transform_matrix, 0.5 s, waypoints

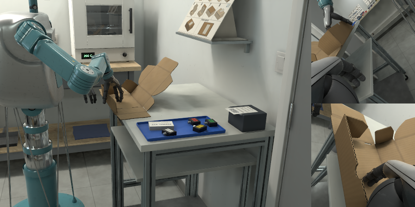R 384 -102 945, -6 -17 -98, 71 69 -16, 95, tips 16 -8 124, 21 102 125, 4 102 125. L 284 222 848, 14 -20 -97, -39 89 -24, 75, tips 15 -2 125, 21 -92 125, 4 -92 126. Base. Camera 226 -1705 1442, 22 93 -30, 97 -23 1
right matrix: -0.703 0.708 -0.061 0.384 0.707 0.687 -0.170 -0.102 -0.079 -0.163 -0.984 0.945; gripper: 0.095; thumb: 0.016 -0.008 0.124; index: 0.021 0.102 0.125; middle: 0.004 0.102 0.125
left matrix: -0.912 -0.386 0.136 0.284 -0.407 0.892 -0.198 0.222 -0.045 -0.237 -0.971 0.848; gripper: 0.075; thumb: 0.015 -0.002 0.125; index: 0.021 -0.092 0.125; middle: 0.004 -0.092 0.126
base: 0.000 0.000 0.000

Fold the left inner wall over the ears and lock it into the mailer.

right matrix: -0.706 0.702 -0.099 0.382 0.705 0.682 -0.194 -0.105 -0.068 -0.206 -0.976 0.935; thumb: 0.014 -0.007 0.124; middle: 0.004 0.104 0.127
left matrix: -0.909 -0.391 0.147 0.337 -0.415 0.887 -0.203 0.221 -0.051 -0.246 -0.968 0.858
